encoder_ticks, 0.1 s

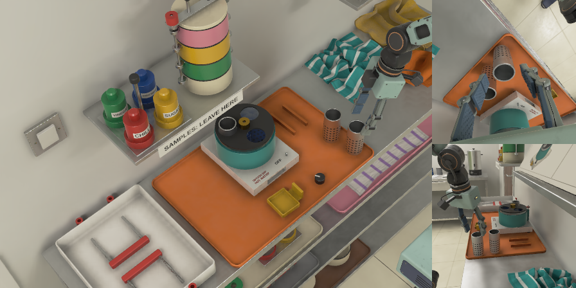R joints 68 39 50 118 -23 35 -66, 446 -133 136, 14 23 -96, -86 51 0, 66. Torso joints 421. Base. Camera -203 831 1474, 50 -37 -78, -66 -75 -7
2819,2495,2613,3385,1781,2451,1299,66,421,0,0,2048

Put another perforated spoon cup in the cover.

2798,2509,2593,3386,1768,2431,1310,66,421,0,0,2048
